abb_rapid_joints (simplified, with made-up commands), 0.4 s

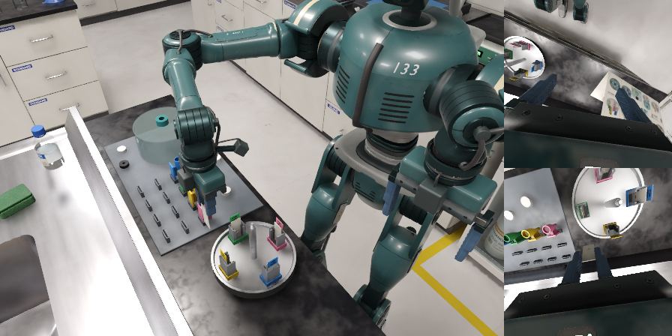R joints 90 34 -89 97 -90 91 -108, 474 -133 184, 0 -1 -100, 16 99 -1, 25. L joints -22 126 40 125 125 -82 52, 334 249 325, 0 0 -100, 0 100 0, 110. Torso joints 466. Base. Camera 771 355 797, -49 -55 -67, -73 68 -3
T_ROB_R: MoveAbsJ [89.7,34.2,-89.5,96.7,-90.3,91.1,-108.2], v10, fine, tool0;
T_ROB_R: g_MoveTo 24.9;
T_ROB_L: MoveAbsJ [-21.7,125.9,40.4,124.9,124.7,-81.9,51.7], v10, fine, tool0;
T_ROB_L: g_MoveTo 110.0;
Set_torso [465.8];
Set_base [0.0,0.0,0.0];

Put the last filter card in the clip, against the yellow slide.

T_ROB_R: MoveAbsJ [87.3,23.6,-90.5,91.9,-92.7,88.6,-102.9], v200, fine, tool0;
T_ROB_R: g_MoveTo 0.0;
T_ROB_L: MoveAbsJ [-21.7,125.9,40.5,124.8,124.8,-81.9,51.7], v10, fine, tool0;
Set_base [-0.1,-0.1,0.0];
